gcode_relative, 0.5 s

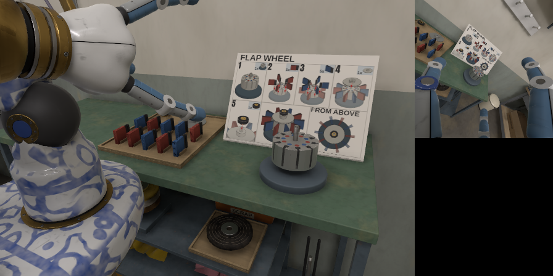R 111 -224 349, 96 -15 -25, -10 -98 17, 142, tips 0 -82 147, 71 41 147, -71 41 147. Base. Camera -203 -438 411, 80 41 -43, 44 -90 -5

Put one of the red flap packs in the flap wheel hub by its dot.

M100 (base) 11.4 3.1 -0.7
